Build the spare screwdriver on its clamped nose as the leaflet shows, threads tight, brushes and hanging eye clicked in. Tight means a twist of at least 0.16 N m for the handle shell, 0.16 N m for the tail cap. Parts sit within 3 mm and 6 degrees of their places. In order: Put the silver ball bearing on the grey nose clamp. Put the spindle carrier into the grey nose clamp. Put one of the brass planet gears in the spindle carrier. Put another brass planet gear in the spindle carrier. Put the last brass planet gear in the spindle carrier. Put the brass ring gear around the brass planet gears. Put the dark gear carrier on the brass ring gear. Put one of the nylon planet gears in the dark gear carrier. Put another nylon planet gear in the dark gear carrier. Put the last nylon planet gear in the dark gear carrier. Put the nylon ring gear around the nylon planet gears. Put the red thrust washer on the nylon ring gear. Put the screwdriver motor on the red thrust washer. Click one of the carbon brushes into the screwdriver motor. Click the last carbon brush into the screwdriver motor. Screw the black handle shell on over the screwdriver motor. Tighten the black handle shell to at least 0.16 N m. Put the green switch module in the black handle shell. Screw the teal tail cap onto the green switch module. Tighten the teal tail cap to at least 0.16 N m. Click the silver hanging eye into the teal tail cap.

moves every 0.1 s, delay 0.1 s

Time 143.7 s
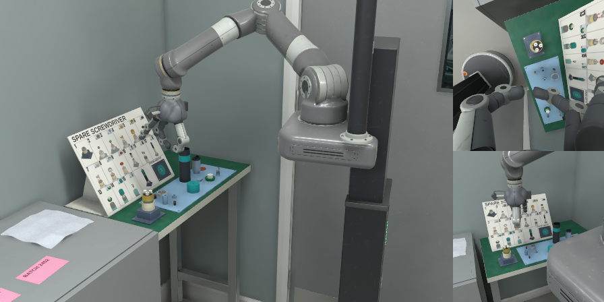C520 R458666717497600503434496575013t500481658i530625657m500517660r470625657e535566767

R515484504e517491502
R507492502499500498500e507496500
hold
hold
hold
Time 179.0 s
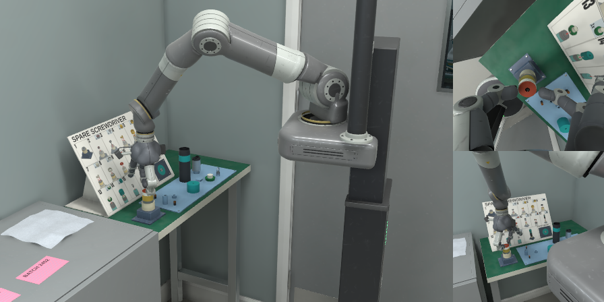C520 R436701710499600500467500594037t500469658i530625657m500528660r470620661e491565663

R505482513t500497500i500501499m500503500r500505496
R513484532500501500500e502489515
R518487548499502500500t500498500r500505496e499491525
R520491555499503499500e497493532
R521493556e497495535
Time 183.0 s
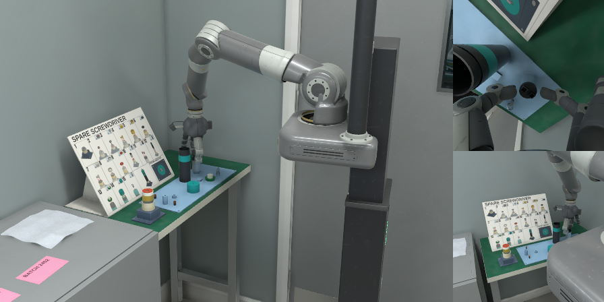C520 R472711808500600500479500598042t500467658i530625657m500531660r470625657e492581733

R500505500
hold
hold
Rt500506500m500496500
Rt500507500m500495500
Rm500495500
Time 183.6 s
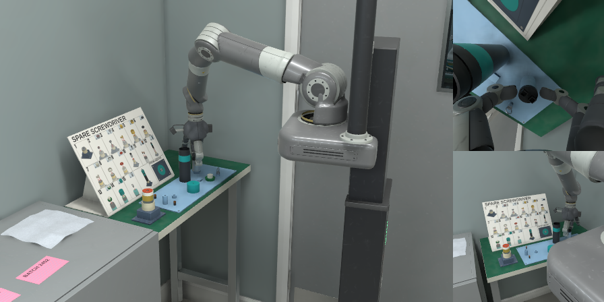C520 R472714808500600500479500598038t500469658i530625657m500530660r470625657e492583733

Rm500495500
Rt500497500m500499500
Rt500500499i500498501m500496498r500498502
Rt500503497i500493506m500492496r500494505
Rt500507496i500493506m500490495r500493506
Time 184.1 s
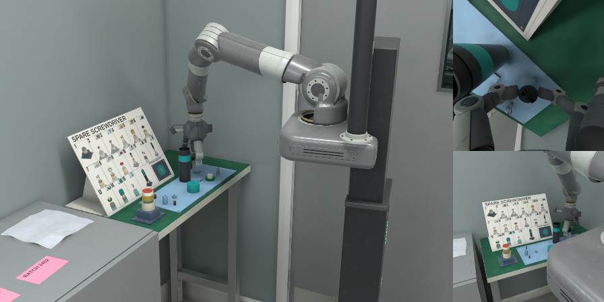C520 R472714808500600500479500598031t500471658i530623658m500525660r470624658e492583733

Rt500506497i500492506m500491496r500493506
Rt500507498i500492506m500490497r500492506
Ri500492506r500492506
Rt500507498i500492505r500492506
Ri500492505m500489496r500492505
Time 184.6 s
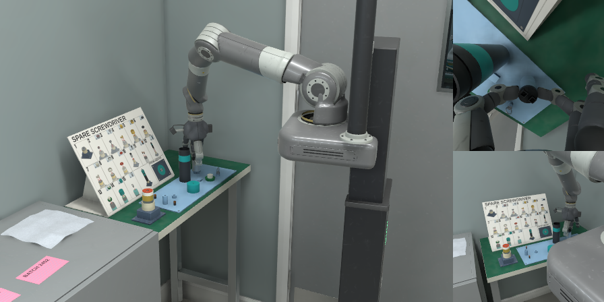C520 R472714808500600500479500598028t500473657i530611667m500524659r470612667e492583733

Ri500492505r500494504
R500499500i500492505r500497502
R500497500i500491504r500497502
R500494500i500494503r500498501
R500489500i500495502r500499500
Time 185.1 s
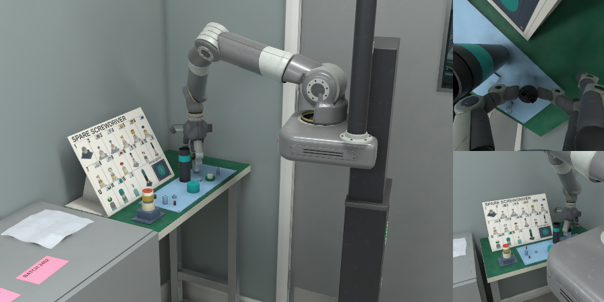C520 R472713808500600500479500598028t500473657i530598675m500524660r470605672e492583733

R500480500
R500469500r500498501
R500456499r500496502e503475488
R499447498
R496446489
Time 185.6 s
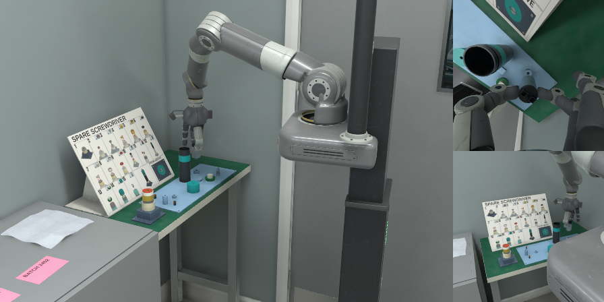C520 R472696808499600500479500598028t500473657i530595676m500524660r470601674e493574730

R492450479r500497501
R487462465
R482476453r500496501
R480490446m500489495r500496502e496486457
R479498445
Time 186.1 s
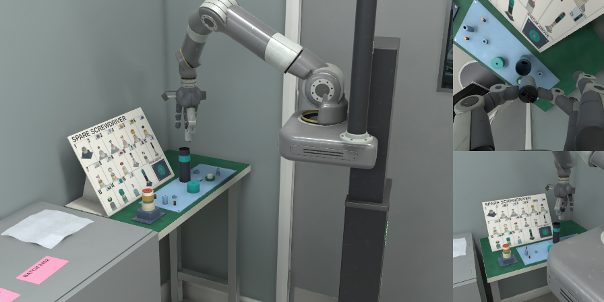C520 R466676791499600500479499598028t500473657i530595676m500524660r470596675e496556714

R479502445
R480504445
R480504446
R479504445e499499463
R479504445
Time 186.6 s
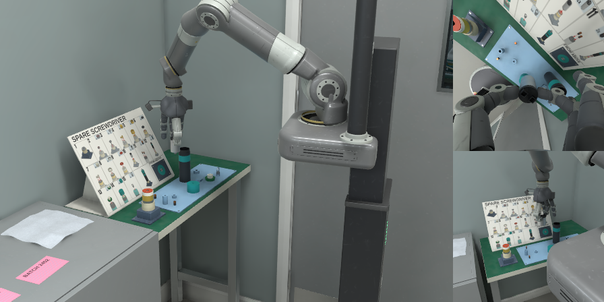C520 R455677760500600500479500598028t500473657i530595676m500524660r470594677e495552692

R480505445
R480504446
R480504446
R480504445e503505466
R480505447499499500500e503508467
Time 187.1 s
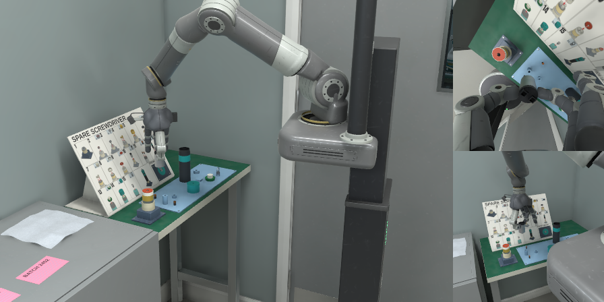C520 R443680730500600500479500598028t500473657i530595676m500524660r470594677e496552673

R482510453e501510473
R486515462e499512480
R492517478e496511489
R497515492e496508498
R500509500e497504501
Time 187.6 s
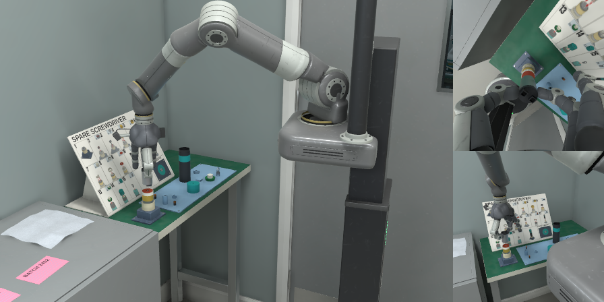C520 R436687710500600500478500598028t500473657i530595676m500524660r470594677e496558659

R500504501e499501501
Re500500501
hold
hold
hold
hold
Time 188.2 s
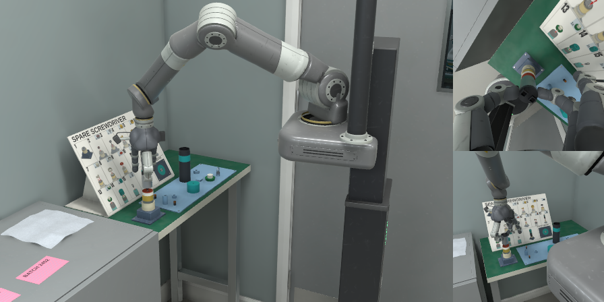C520 R436689710500600499478501598028t500473657i530595676m500524660r470594677e495560659

hold
R500499500501500500500
hold
hold
hold
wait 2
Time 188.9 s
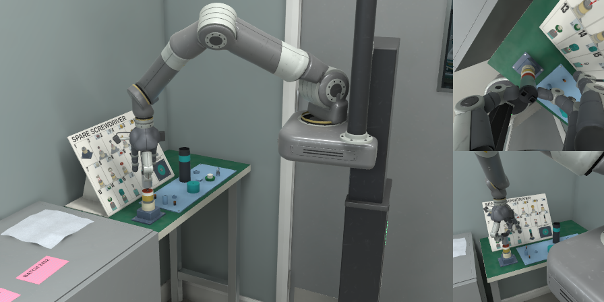C520 R436689710500600500478500598028t500473657i530595676m500524660r470594677e495560659

hold
R501501501501501500500
hold
R501502500501501501500
R500502500
R500502500
R500502500
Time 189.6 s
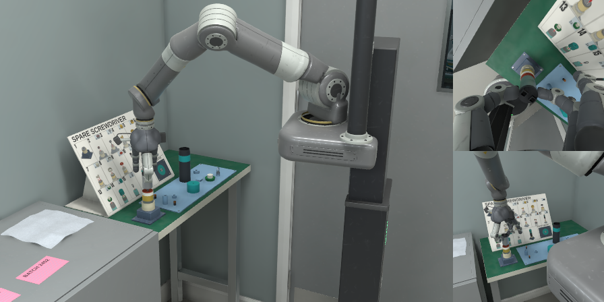C520 R436690710499600502480498598028t500473657i530595676m500524660r470594677e495560658

R500503500
R500504500
R500504500
R500504500
hold
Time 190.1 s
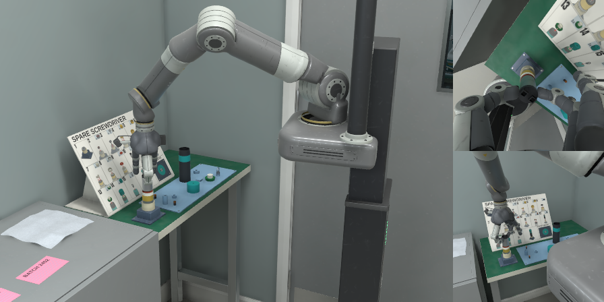C520 R436692710499600502480498598028t500473657i530595676m500524660r470594677e495561658

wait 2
Rt500505498m500491496
Rt500502500m500497499
Rt500499500m500501500
Rt500498500m500502500
Rt500496500m500503500
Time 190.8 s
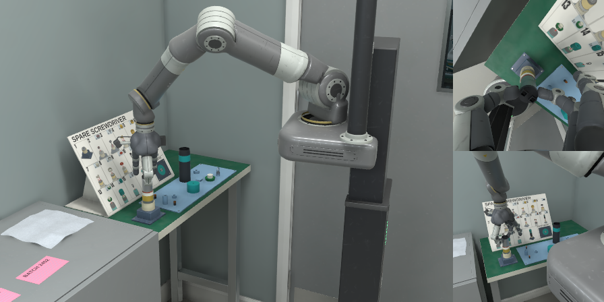C520 R436693710499600502480498598032t500471658i530595676m500526660r470594677e494562658

Rt500495500m500504500
Rt500495500i500514493m500505500r500515492
Rt500497500i500520489r500522487
Ri500522486r500522486
Ri500515489r500515489
Ri500510492r500510492
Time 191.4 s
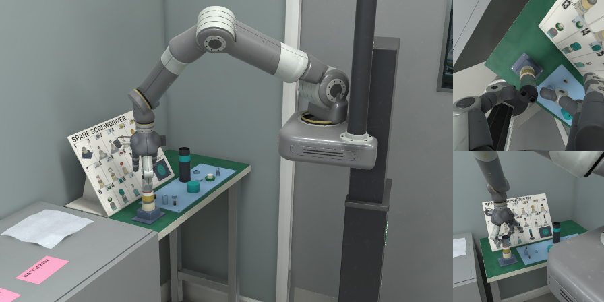C520 R436693710499600502480498598042t500466657i530613666m500531660r470614666e494562658

Ri500506495r500506495
Ri500504497r500504497
hold
Ri500501499
R500499500
R500493500
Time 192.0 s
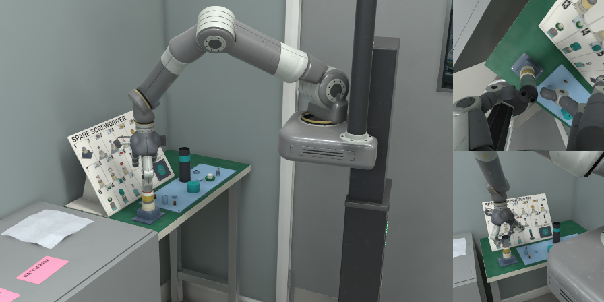C520 R436693710499600502480498598042t500466657i530624657m500532660r470625657e494562658

R500485500
R501480500
R501479502500502499500t500505500m500496500
R501478511502509499500t500513500m500488500
R501480522504518500500m500488500
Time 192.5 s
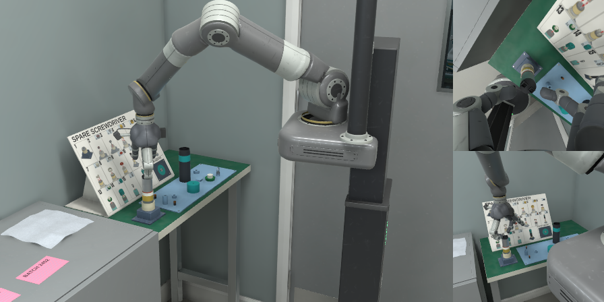C520 R436685711499600502481498598041t500467657i530624657m500531660r470625657e497557658

R501491534505528500500t500510500m500490500
R502504543506536499500t500506500
R501514547507539498500t500496500i500499501m500498499
R501519545507537497500t500499498i500495504m500494497r500497502
R502526538505532497500t500499500i500501500m500499500r500500499
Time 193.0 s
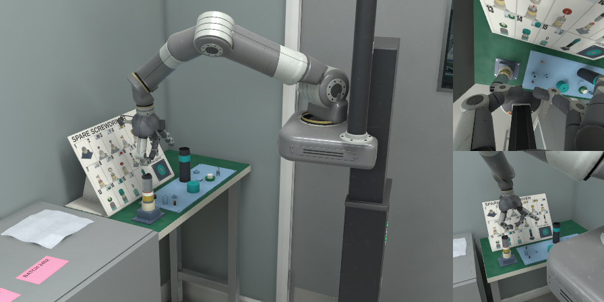C520 R437682730505599511536488593016t500479658i530624657m500518660r470625657e492567657

R502534531504526498500t500502499i500499501m500497499r500499500e480545514
R501539523503518499500t500503501i500503498m500502502r500503498e484543512
R500540514502511499500t500502500i500501500m500498500r500501500
R500539508502506500500t500505498i500495504m500494497r500496504
R500537505501503500500t500502500i500500499m500501500r500499500
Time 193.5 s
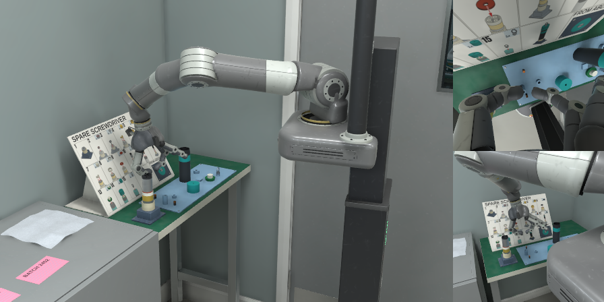C520 R438699745515598513570480569014t500479658i530624658m500516659r470625657e482591665

R501529502i500503497r500501499
R500519501500500501500i500505496
R500510499i500505496m500502501
R500505500i500505496
Ri500503497
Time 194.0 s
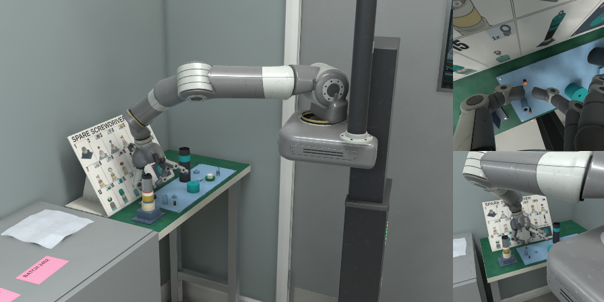C520 R438715746516598513573479565012t500481658i530622660m500516659r470625657e480600668

hold
hold
hold
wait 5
R501507500
R501514500500499500500
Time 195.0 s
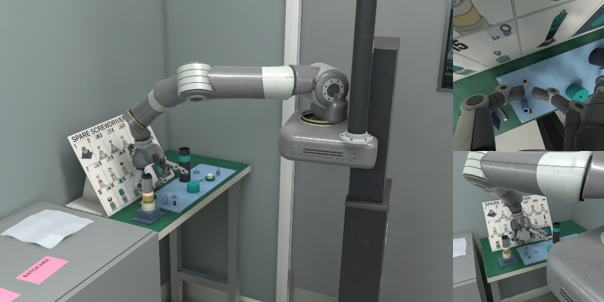C520 R438715747515598514573480565012t500481658i530625657m500516660r470625657e480600668

R501516500
R500513500
R500507500
hold
hold
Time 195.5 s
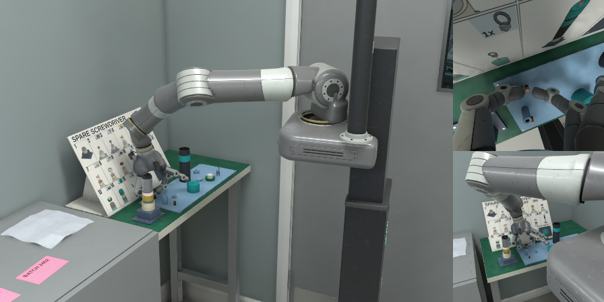C520 R438722747515598514573479566012t500481658i530625657m500516660r470625657e479604669

Rt500504500m500496500
Rt500505500
Rm500495500
Rt500504500m500495500
Rt500504500m500495500
Rm500495500
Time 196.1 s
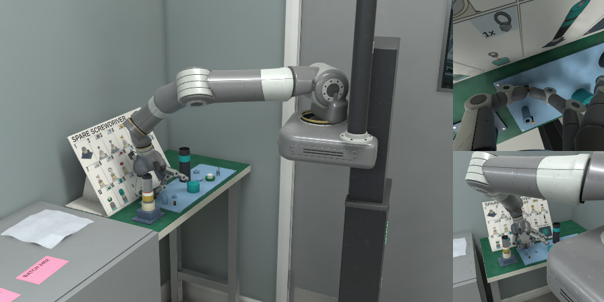C520 R438722747515598514573480566001t500486658i530625657m500511660r470625657e479604669

Rt500500499m500499499
Rt500501498i500496504m500496497r500496503
Rt500502498i500493506r500493506
Rt500503498i500493506m500495498r500493506
Ri500492506r500492506
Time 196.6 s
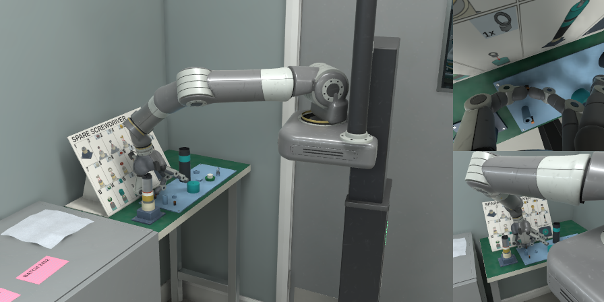C520 R438722747515598514573480566000t500486658i530620661m500510660r470620661e479604669

Rt500504498i500492506m500494497r500492506
Ri500492506r500492506
Ri500492505r500492505
R500499500i500492505r500492505
R500497500i500492505r500493504
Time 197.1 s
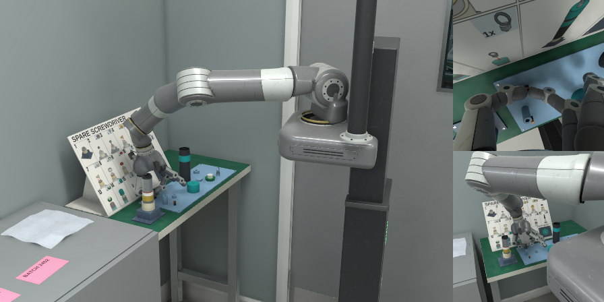C520 R438722747515598514573480566000t500486658i530608670m500510660r470608670e479604669

R500492500i500492504r500492504
R500484500
R500470500i500496502r500494503
R501458499i500495502r500495502e505475490
R500449493500498499500
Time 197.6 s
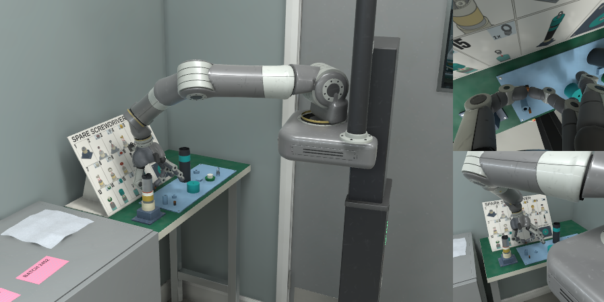C520 R438711746515598514573480566000t500486658i530599675m500510660r470598675e480599668

R499448485500495499500
R499451473500491500500
R500458461500488499500
R499465453500486499500
R499472450500485499500e524477464
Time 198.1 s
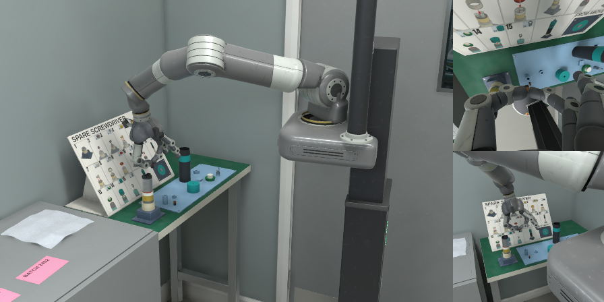C520 R438686733512598516562480576000t500486658i530595676m500510660r470595676e488579656

R499482453500486499500
R499492459500488499500
R499503475500493499500
R500510492
R500510500
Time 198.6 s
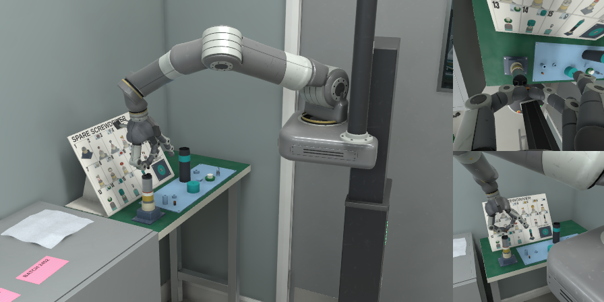C520 R437680712509598519545479587000t500486658i530595676m500510660r470595676e498571640

R500506500
hold
R500500500500499500500
hold
hold
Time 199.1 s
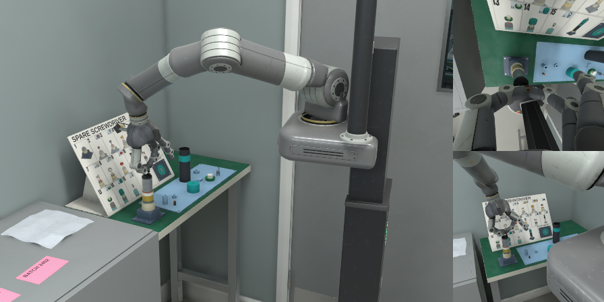C520 R437683713510598519544479587000t500486658i530595676m500510660r470595676e498573640

hold
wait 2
R500501500499501500500
R500502499498501501500
R499502500498500501500
R500502500
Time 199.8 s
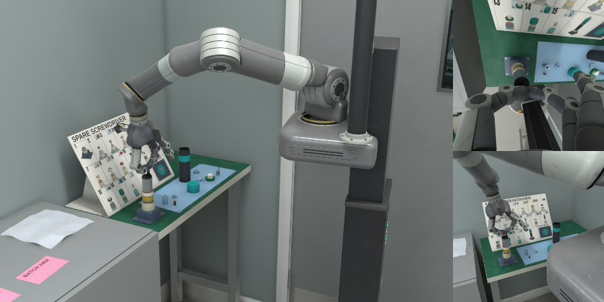C520 R437683712509598517545481587000t500486658i530595676m500510660r470595676e497572641

R500503500
R500503500
R500502501
R500501501
hold
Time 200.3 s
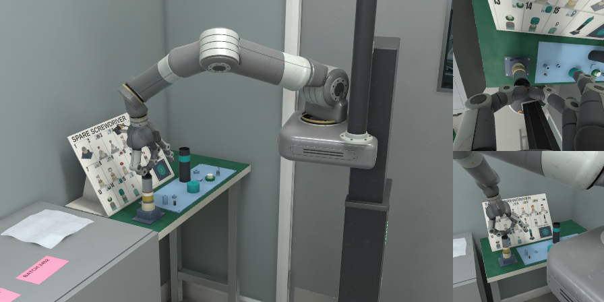C520 R437684712509598516545481587000t500486658i530595676m500510660r470595676e497573642

hold
R501502500t500506496i500502499m500492496r500502499
R501504500t500511493i500505498m500484490r500505498
R500507500t500517489m500475483
R500509500i500501500r500501500
R501511500t500517489i500498501r500497501
